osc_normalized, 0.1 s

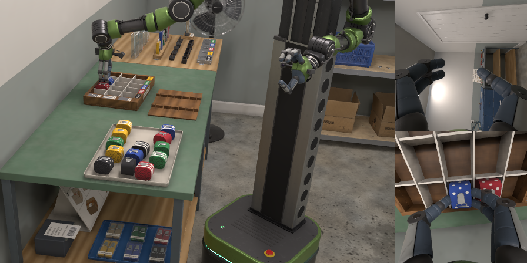R 409 -665 63, 1 1 -100, 84 54 2, 33, tips 0 -26 145, 12 25 146, -12 25 146. L 441 220 349, 99 -6 16, 17 11 -98, 55, tips 0 37 135, 12 -35 135, -12 -36 136. Base. Camera 1756 951 845, -70 -56 -44, -65 76 7

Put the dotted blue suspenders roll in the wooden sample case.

[0.001, 0.005, -0.005, 0.000, 0.000, 0.000, 0.69, 0.000, -0.064, 0.016, 0.000, 0.043, 0.012, 0.000, 0.043, 0.012, 0.000, 0.000, 0.000, 0.000, 0.000, 0.000, 0.12, 0.000, 0.000, 0.000, 0.000, 0.000, 0.000, 0.000, 0.000, 0.000, 0.000, 0.000, 0.000]
